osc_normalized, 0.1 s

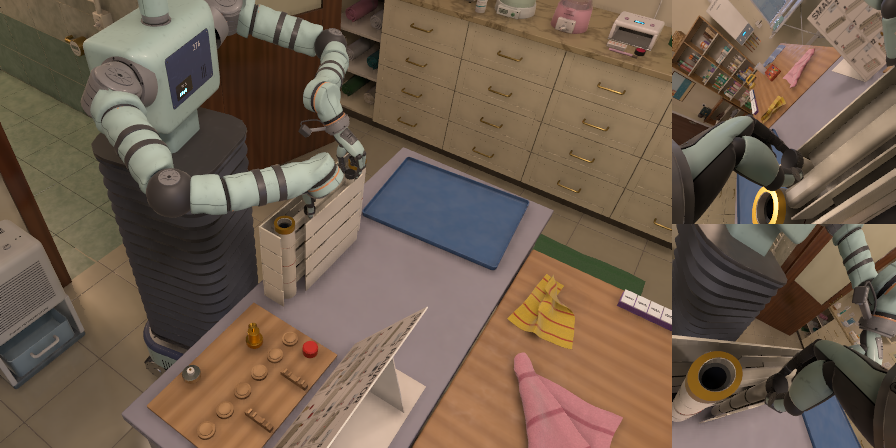R 453 -152 1098, 0 -1 -100, -46 89 -1, 13, tips 12 21 104, 13 55 105, 6 36 61. L 496 13 1099, 0 0 -100, -99 17 0, 13, tips 13 -21 105, 12 -56 106, 5 -37 61. Base. Camera 821 -1034 1968, -23 68 -69, 93 36 4

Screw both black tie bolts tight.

[0.004, -0.003, -0.001, -0.005, 0.003, -0.328, 1.00, 0.003, 0.009, -0.002, -0.004, -0.007, -0.002, 0.000, 0.001, -0.009, 0.000, 0.000, 0.000, 0.003, -0.004, -0.340, 1.00, 0.000, 0.000, 0.000, 0.000, 0.000, 0.000, 0.000, -0.001, -0.006, 0.000, 0.000, 0.000]
